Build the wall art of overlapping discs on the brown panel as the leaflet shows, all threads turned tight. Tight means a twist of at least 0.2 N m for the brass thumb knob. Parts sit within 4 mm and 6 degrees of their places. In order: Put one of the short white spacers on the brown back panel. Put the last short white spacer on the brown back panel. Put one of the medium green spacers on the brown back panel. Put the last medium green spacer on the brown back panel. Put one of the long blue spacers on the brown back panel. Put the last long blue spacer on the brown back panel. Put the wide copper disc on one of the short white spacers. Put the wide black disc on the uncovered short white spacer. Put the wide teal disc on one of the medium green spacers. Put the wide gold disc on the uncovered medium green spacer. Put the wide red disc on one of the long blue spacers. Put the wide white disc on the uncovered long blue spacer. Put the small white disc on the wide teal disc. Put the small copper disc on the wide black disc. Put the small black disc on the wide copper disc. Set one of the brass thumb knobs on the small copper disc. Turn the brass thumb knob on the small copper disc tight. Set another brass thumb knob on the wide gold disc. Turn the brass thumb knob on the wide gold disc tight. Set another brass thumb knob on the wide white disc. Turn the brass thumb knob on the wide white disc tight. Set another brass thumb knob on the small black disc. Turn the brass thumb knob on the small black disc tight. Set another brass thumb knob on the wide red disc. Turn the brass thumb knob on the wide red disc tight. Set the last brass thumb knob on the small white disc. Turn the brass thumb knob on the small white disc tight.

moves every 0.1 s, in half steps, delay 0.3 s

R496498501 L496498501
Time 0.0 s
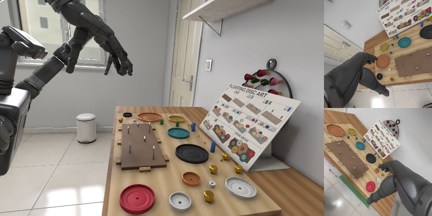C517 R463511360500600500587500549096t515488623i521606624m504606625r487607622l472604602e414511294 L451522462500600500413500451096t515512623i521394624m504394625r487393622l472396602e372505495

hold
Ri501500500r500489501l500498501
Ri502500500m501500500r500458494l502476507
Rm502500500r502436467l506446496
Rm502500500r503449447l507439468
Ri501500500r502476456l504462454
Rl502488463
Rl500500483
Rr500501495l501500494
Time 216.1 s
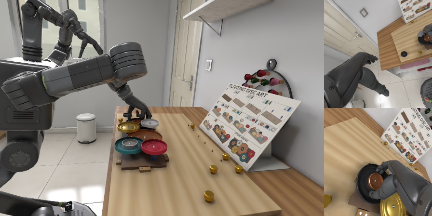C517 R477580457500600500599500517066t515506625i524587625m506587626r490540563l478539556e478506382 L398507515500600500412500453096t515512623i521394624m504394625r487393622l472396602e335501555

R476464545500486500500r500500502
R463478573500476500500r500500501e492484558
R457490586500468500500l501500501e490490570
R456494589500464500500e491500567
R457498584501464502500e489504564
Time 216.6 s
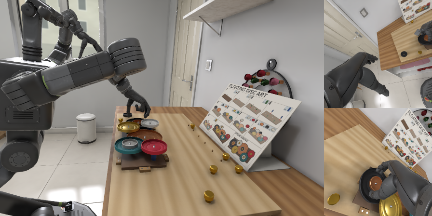C517 R474573463500600500597500523066t515506625i524587625m506587626r490540566l478539559e477503385 L398507514500600500412500453096t515512623i521394624m504394625r487393622l472396602e335501555

R460498581503464501500
R459500584502464499500
R457502584502466499500
R457510584502472499500e483518568
R462520576502480499500e479516565
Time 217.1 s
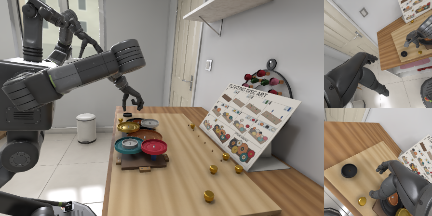C517 R464572486500600500586500551066t515506625i524587625m506587626r490540566l479539560e475503402 L398507515500600500412500453096t515512623i521394624m504394625r487393622l472396602e335502555

R474528550
R488530524
R498520505
R499510498501500502500
R499504496
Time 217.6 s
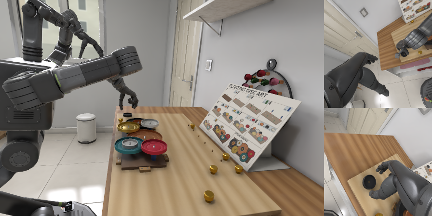C517 R455577504500600499575500566066t515506625i524587625m506587626r490540566l479539560e470507418 L398508515500600500412500453096t515512623i521394624m504394625r487393622l472396602e335501555

hold
hold
hold
R499500498t500499500i500501500m500501500
R499512498
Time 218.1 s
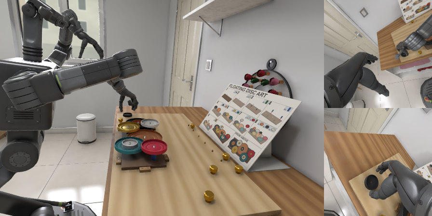C517 R454579505500600500575501566066t515506625i524587625m506587626r490540566l479539560e470509419 L398507515500600500412500453096t515512623i521394624m504394625r487393622l472396602e335501555

R499526498
R499532496
R500528496
R499518498
R499508498
hold
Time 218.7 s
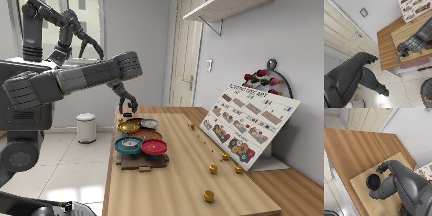C517 R454584505500600500575500566067t515506625i524587625m506588626r490540566l479539560e471512420 L398507515500600500412500453096t515512623i521394624m504394625r487393622l472396602e335501555

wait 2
Rt500504500i500495500m500495500
hold
Rt500504500i500495500m500495500
Rt500504500i500495500m500495500
Rt500504500i500495500m500495500
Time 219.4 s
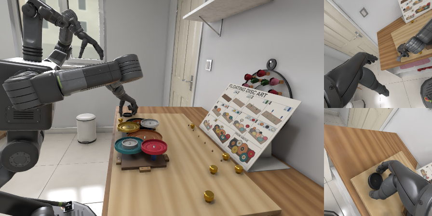C517 R454587505500600500575500566066t515506625i524587625m506588626r490540566l479539560e471514421 L398507515500600500412500453096t515512623i521394624m504394625r487393622l472396602e335501555

Rt500504500i500495500m500495500
Rt499504500i500495500m500495500
Rt500499500i499500500m500494500
Rt500503500i499499500m500498500
Rt501509499i499496499m500497498r500500498l500500498
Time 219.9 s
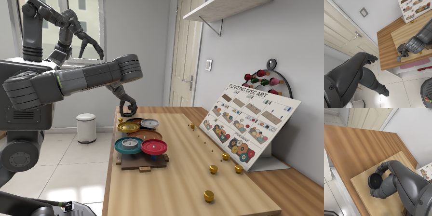C517 R454587505500600500575500566053t515512625i524579626m506580626r490540566l479539560e471514421 L398507515500600500412500453096t515512623i521394624m504394625r487393622l472396602e335501555

Rt501516498i500493499m500495498r500500497
Rt501516498i500493499m500494498l501500497
Rt501516498i499492499m500492499r500500497
Ri499491499r500500497l501501498
Rt501515498r500500497l500500498
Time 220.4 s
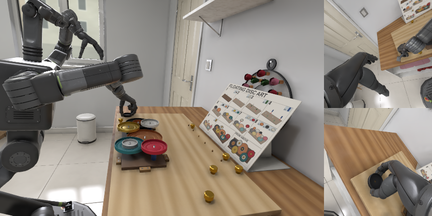C517 R454587505500600500575500566050t515513624i524577625m506578625r490540565l479539558e471514421 L398507515500600500412500453096t515512623i521394624m504394625r487393622l472396602e335501555

Rr500500497l500500498
hold
Rr500501497l500501498
hold
R499494498
R499472498r499501498l500501498
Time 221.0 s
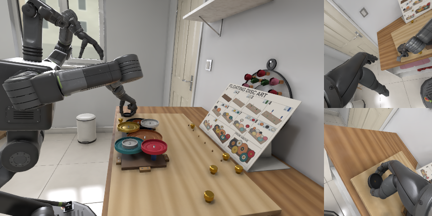C517 R454587505500600500575500566049t515513624i524577625m506578625r490540560l479540554e471514421 L398507515500600500412500453096t515512623i521394624m504394625r487393622l472396602e335501555

R501444497e495468491
R500416496e490450485
R502402489r500502499e490444478
R511406466
R525426440
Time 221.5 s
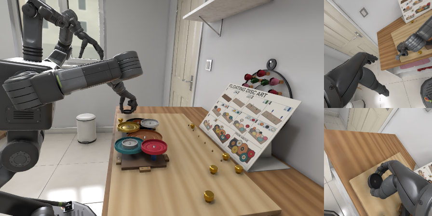C517 R455580505500600500575500566049t515513624i524577625m506577625r490541556l478541551e471511420 L398507515500600500412500453096t515512623i521394624m504394625r487393622l472396602e335501555

R536454414
R540482400e525490401
R541496397e522496394
R541498397e517504391
R541500397e512512389
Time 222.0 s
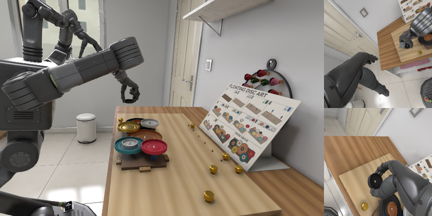C517 R460562492500600500575500566049t515513624i524577625m506577625r490543556l478541551e472501405 L398507515500600500412500453096t515512623i521394624m504394625r487393622l472396602e335501555

R542498395e505514381
R542498395e497518377
R542498395e488524381
R542498395e479528380
R543498397
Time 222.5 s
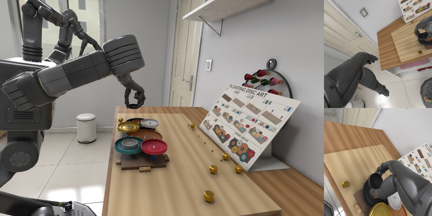C517 R471562465500600500575500566049t515513624i524577625m506577625r490543556l478541551e476502376 L398507515500600500412500453096t515512623i521394624m504394625r487393622l472396602e335501555

R541498397
R543498397
R541500397
R540506402
R533528417
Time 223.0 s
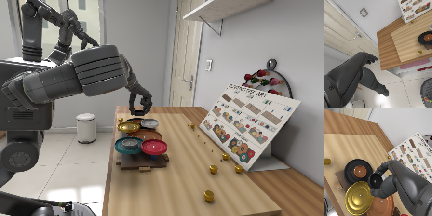C517 R481562439500600500575500566049t515513624i524577625m506577625r490543556l478541551e471510346 L398507515500600500412500453096t515512623i521394624m504394625r487393622l472396602e335502555

R525550440
R513558467e477524472
R505550490
R500530500
R499514503
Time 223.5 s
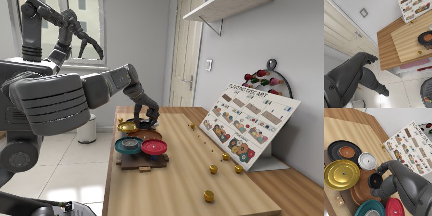C517 R490569418499600500575500566049t515513624i524577625m506577625r490543556l478541551e458523325 L398507514500600500412500453096t515512623i521394624m504394625r487393622l472396602e335502555

R501502502
R500500500
hold
R500498500
hold
hold
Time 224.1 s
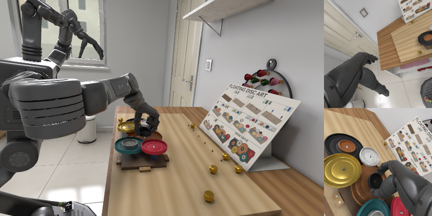C517 R490575418500600500575500566049t515513624i524577625m506577625r490543556l478541551e457525324 L398507514500600500412500453096t515512623i521394624m504394625r487393622l472396602e334501555

hold
R501498502
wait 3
R499504503
R499508503
hold
R500502500
hold
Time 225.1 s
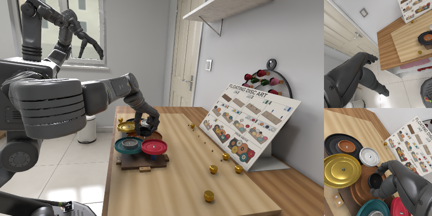C517 R490575418500600500575500566049t515513624i524577625m506577625r490543556l478541551e458525324 L398507514500600500412500453096t515512623i521394624m504394625r487393622l472396602e334501555

Rt502515498i498492499
hold
hold
hold
R500500500
R500504500
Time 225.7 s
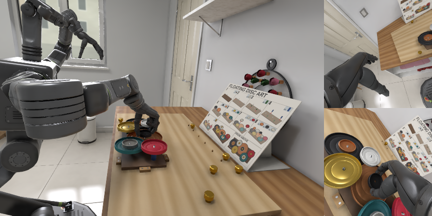C517 R490576418500600500575500566049t516513624i523577625m506577625r490543556l478541551e458525324 L398507514500600500412500453096t515512623i521394624m504394625r487393622l472396602e334501555

R499508498
R499510498
R500510500
R500510500
R500510500t500515498
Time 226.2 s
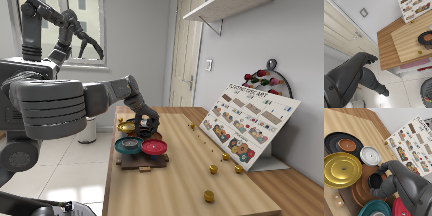C517 R490577418500600500575500566049t517513624i523577625m506577625r490543556l478541551e458525324 L398507514500600500412500453096t515512623i521394624m504394625r487393622l472396602e334501555

R500508500
hold
hold
Rt499514498i500492499m500494498
Rt500506500i500497500m500497500
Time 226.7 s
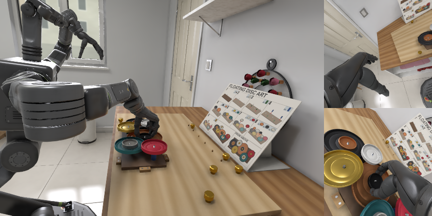C517 R490580418500600500575500566049t516513624i523577625m506577625r490543556l478541551e458526324 L398507514500600500412500453096t515512623i521394624m504394625r487393622l472396602e334501555

Rt501500500i500501500m500501500
Rt501499500
Rt501499500i499502500m500502500
Rt500498500i500502500m500502500
Rt500496500i500504500m500504500
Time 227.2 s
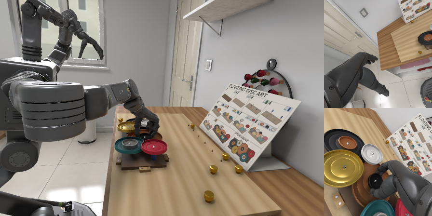C517 R490580418500600500575500566051t516512624i524578626m506578626r490543556l478541551e458526324 L398507514500600500412500453096t515512623i521394624m504394625r487393622l472396602e334501555

Rt499494500i500507500m500509500r500498504l500500503
Rt499497500i500506500m500507500r500499504l500499503
Rr500498507l501498506
Rl500499503
R500496500r500500504l500500503
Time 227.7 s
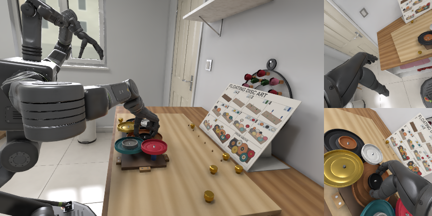C517 R490580418500600500575500566060t516508624i523583626m506583626r490542557l478541552e458526324 L398507514500600500412500453096t515512623i521394624m504394625r487393622l472396602e334501555

R500490500r500500502l500500502
R502472499r500500502
R506452498
R529442487500504500500r500500502l501500501
R560446473500512500500
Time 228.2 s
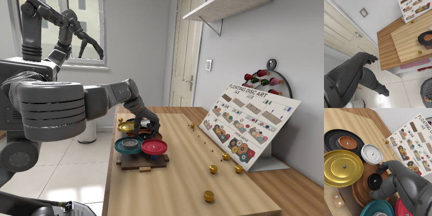C517 R490579418500600500575500566065t515506624i523586626m506587626r490541564l478540557e458526324 L398507514500600500412500453096t515512623i521394624m504394625r487393622l472396602e334501555

R587462459500518500500
R600482454500522500500l500499501
R602494452500526500500e501494504
R604498453499528498500
R602498454499530498500
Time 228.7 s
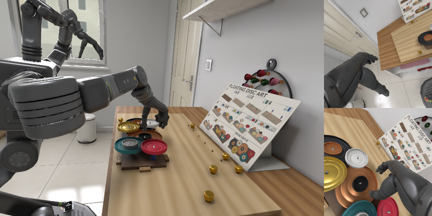C517 R501567413500600500580500561065t515507624i523586626m506587626r490541566l479540559e457524323 L397507514500600500412500453096t515512623i521394624m504394625r487393622l472396602e334501555

R604500453499530498500
R602498454499530498500
R602498452499530498500
R602498452499530498500e529484538
R602498454499528498500
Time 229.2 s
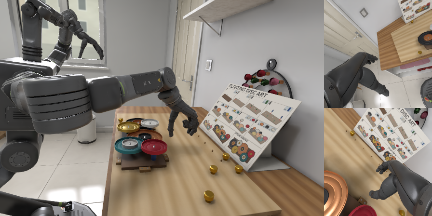C517 R528567401499600500592501539065t515507624i523586626m506587626r490541566l479539560e460523326 L398507514500600500412500453096t515512623i521394624m504394625r487393622l472396602e335501555

R602498454499526498500
R600502454499524498500
R597514456499518498500
R590528460499510498500
R565540469499506498500
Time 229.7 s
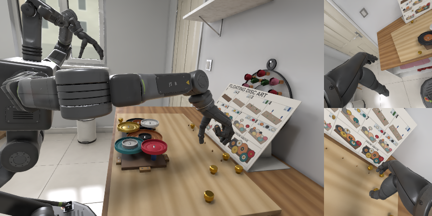C517 R554567388499600500599501515065t515507624i523586626m506587626r490541566l479539560e467520336 L398507514500600500412500453096t515512623i521394624m504394625r487393622l472396602e335501555

R535544485
R511532496499500496500
R502516499
R498504501
hold
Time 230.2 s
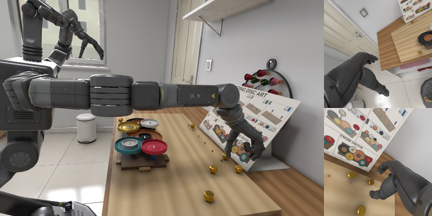C517 R573575379499600501600501506065t515507624i523586626m506587626r490541566l479539560e476524350 L398507514500600500412500453096t515512623i521394624m504394625r487393622l472396602e335501555

hold
hold
hold
hold
R496496500
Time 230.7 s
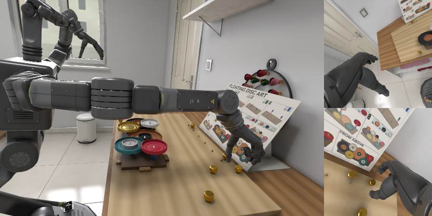C517 R574578379500600500600500506065t515507624i523586626m506587626r490541566l479539560e476526350 L398507514500600500412500453096t515512623i521394624m504394625r487393622l472396602e335501555

R496494500
Re500492500
hold
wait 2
R497514499t500504500i501497500m500496500
R496530500t500510500i501491500m500490500
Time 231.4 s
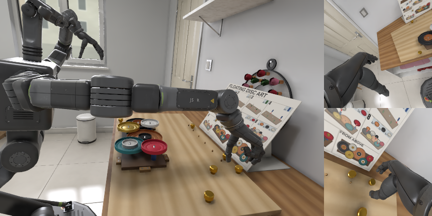C517 R573577379500600500600500506065t515507624i523586626m506587626r490541566l479539560e476525350 L398507514500600500412500453096t515512623i521394624m504394625r487393622l472396602e335501555

R497536499t500512500i500489500m500488500
R498528501t500511500i500489500m500488500
R498516501t500502500i500498500m500498500r500500499l500500499
R498506501t500507499i500496499m500497499r500500498l500501498
Rt500502500i500498500m500498500r500499500l501500500
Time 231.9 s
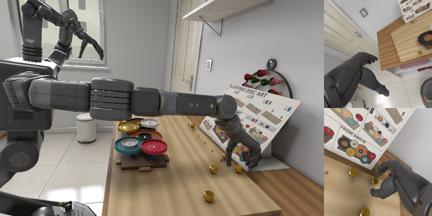C517 R573582379500600500600500506049t515515624i524579626m506579626r490541566l479539560e476527349 L398507514500600500412500453096t515512623i521394624m504394625r487393622l472396602e335501555

Rm500497500
Rt500506499i499495500m500495499r500500499l500500499
Rt500501500i500499500m500499500r500501500l500501500
Rm500501500l500500501
Rr500500501l500500501
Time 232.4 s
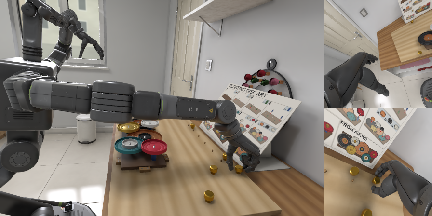C517 R573585379500600500600500506036t515522624i524572625m506572625r490540566l479539559e476528350 L398507514500600500412500453096t515512623i521394624m504394625r487393622l472396602e335501555

Rt500498500m500501500
Rt500504500i500495500m500495500
Rm500495500
Ri500495500m500495500
Rt500504500i500495500m500495500
Ri500495500m500495500
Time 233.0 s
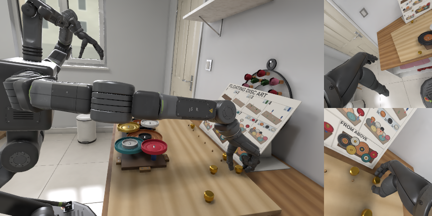C517 R573585379500600500600500506033t515523624i524570625m506571625r490540566l479539559e476528350 L398507514500600500412500453096t515512623i521394624m504394625r487393622l472396602e335501555

Rt500503500i500495500m500495500
Ri500498499m500499499
Rt500508498i499497498m500497498r500500498l500500499
Rt501514496i499495498m500495497r500500497l501500497
Rt501514496
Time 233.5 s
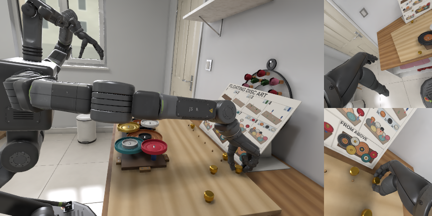C517 R573585379500600500600500506021t515527624i524563626m506564626r490540566l479539559e476528350 L398507514500600500412500453096t515512623i521394624m504394625r487393622l472396602e335501555

Rt501514496i499493498m500494498r500500497l501501497
Rm500493498r500500497l501500498
Rl500500498
Rr500500497l500500498
hold
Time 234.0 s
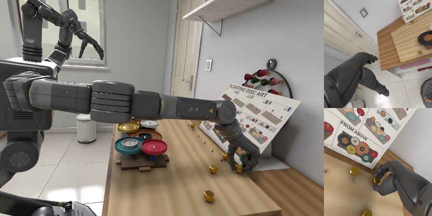C517 R573585379500600500600500506019t516530624i524563625m506564625r490540563l479539556e476528350 L398507514500600500412500453096t515512623i521394624m504394625r487393622l472396602e335501555

Rr500501497l500501498
hold
R498492501
R496468501r499501498l500501498
R493440503
R481412513
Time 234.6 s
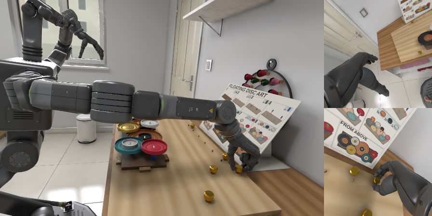C517 R573585379500600500600500506019t516529624i524563625m506564625r490541558l479540553e476528350 L398507514500600500412500453096t515512623i521394624m504394625r487393622l472396602e335501555

R467402525r500502499e485454482
R444416544e481456473
R424442560e476466469
R413470571
R408488573
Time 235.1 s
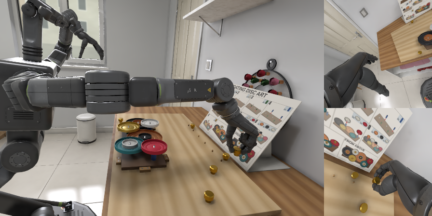C517 R569568382500600500600500506019t516529624i524563625m506564625r490543556l478541551e474522347 L398507514500600500412500453096t515512623i521394624m504394625r487393622l472396602e335501555

R406498575
R406498575
R407498577e497482503
R407498577
R406500575
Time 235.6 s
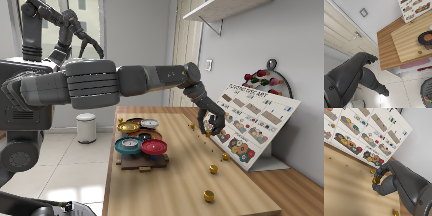C517 R547562400501600500600499506019t516529624i524563625m506564625r490543556l478541551e469517340 L398507514500600500412500453096t515512623i521394624m504394625r487393622l472396602e335501555

R408498575501498502500
R414498568501484502500
R421498563501466502500e502488510
R439500548499438503500
R452498537499414503500
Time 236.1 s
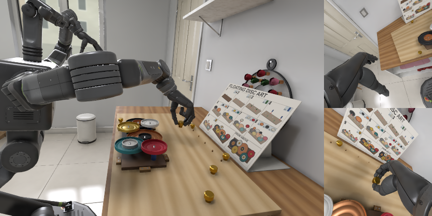C517 R523562420501600500600499507019t516529624i524563625m506564625r490543556l478541551e470513342 L398507515500600500412500453096t515512623i521394624m504394625r487393622l472396602e335502555

R464498528501400502500
R469498524503398501500
R470498524502396499500e498518490
R472498523502396499500
R474496522503398501500
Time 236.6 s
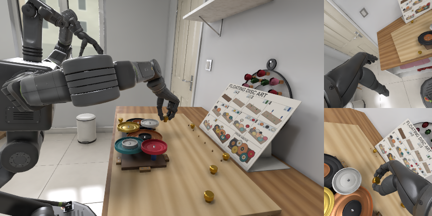C517 R510563431500600499575501566019t516529624i524563625m506564625r490543556l478541551e468515340 L398507514500600500412500453096t515512623i521394624m504394625r487393622l472396602e335502555

R474498522503398501500
R474498522503398501500
R474498522501398502500e537512570
R474498522501398502500e534502579
R474498522500398500500
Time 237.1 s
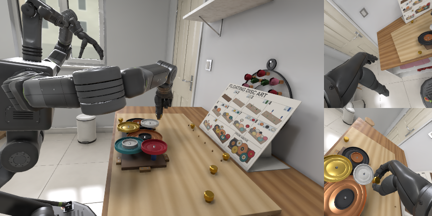C517 R502562437500600499494501600019t516529624i524563625m506564625r490543556l478541551e471520343 L398507514500600500412500453096t515512623i521394624m504394625r487393622l472396602e335501555

R472496521502398499500
R472502521500398500500e525506602
R473498521500400500500e516494601
R473498521498400501500
R472496521499398498500
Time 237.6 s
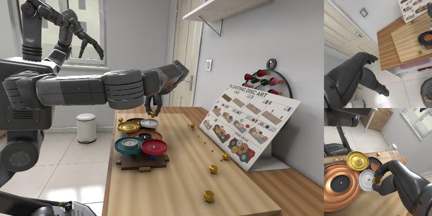C517 R495562442500600500418500557019t516529624i524563625m506564625r490543556l478541551e480522363 L398507515500600500412500453096t515512623i521394624m504394625r487393622l472396602e334501555

R470500522499398498500e496482593
R470500522499400498500e484442589
R468500523497400499500e470418581
R466502523499398498500e465422577
R466508523500400500500e469448565
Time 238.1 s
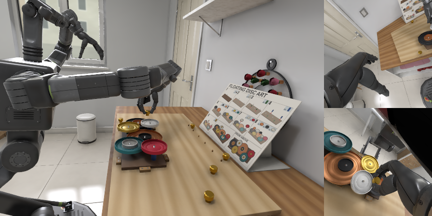C517 R489563448500600501404500471019t516529624i524563625m506564625r490543556l478541551e482521388 L398508515500600500412500453096t515512623i521394624m504394625r487393622l472396602e335502555

R466516528500404500500e474470557
R465526526500414500500e482488543
R473536519500446500500
R484540508500478500500
R494530502
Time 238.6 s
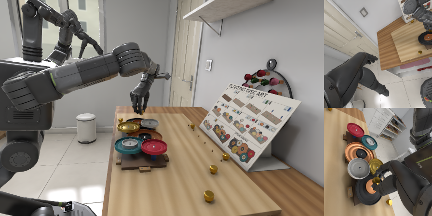C517 R480566455500600500461500408019t516529624i524563625m506564625r490543556l478541551e475505405 L398508515500600500412500453096t515512623i521394624m504394625r487393622l472396602e335502555

R497514499
hold
hold
R499498498
hold
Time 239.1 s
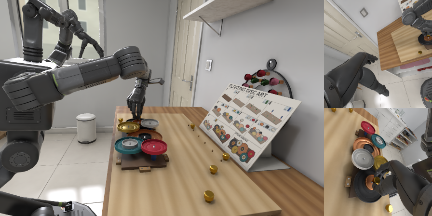C517 R477573457500600500477500403019t516529624i524563625m506564625r490543556l478541551e474508409 L398507515500600500412500453096t515512623i521394624m504394625r487393622l472396602e335501555

hold
hold
hold
R500498496
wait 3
R499502496
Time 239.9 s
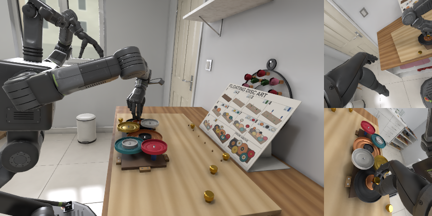C517 R477573457500600500476500403019t516529624i524563625m506564625r490543556l478541551e474508409 L398507515500600500412500453096t515512623i521394624m504394625r487393622l472396602e335502555

R498506494
R499506496
hold
R499498498
hold
hold
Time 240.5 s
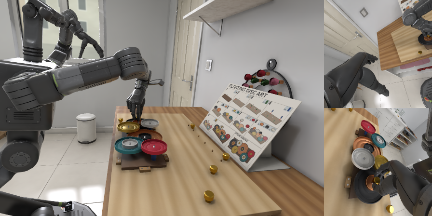C517 R477574457500600500476500403019t516529624i524563625m506564625r490543556l478541551e475509409 L398507515500600500412500453096t515512623i521394624m504394625r487393622l472396602e335502555

Rt502513497i499494499m499492497
R499500498
R499502498
R499506498
R499508498
R499506496
R499502496
